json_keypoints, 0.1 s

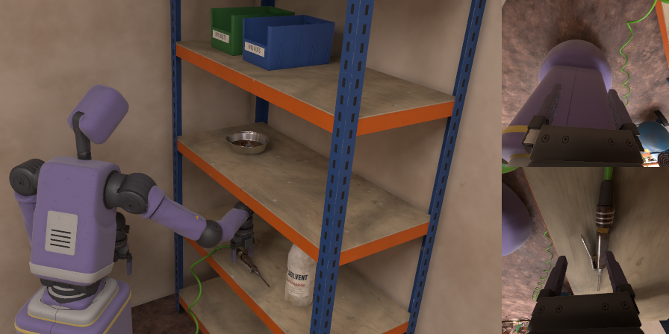R 386 -406 496, 0 -1 -100, 71 -71 1, 56. L 225 -28 477, -1 0 -100, 0 -100 0, 68. Camera -1125 -733 1526, 89 18 -41, 22 -97 4
{"right": {"points": [385.6, -405.1, 616.0, 358.7, -379.3, 495.8, 412.6, -433.3, 496.3]}, "left": {"points": [225.6, -28.4, 596.9, 224.6, -71.9, 476.7, 224.6, 16.1, 477.1]}}

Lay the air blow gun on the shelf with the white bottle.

{"right": {"points": [342.9, -384.9, 625.0, 315.6, -358.6, 504.9, 369.5, -412.5, 505.0]}, "left": {"points": [225.6, -28.4, 597.0, 224.7, -71.9, 476.8, 224.6, 16.1, 477.2]}}
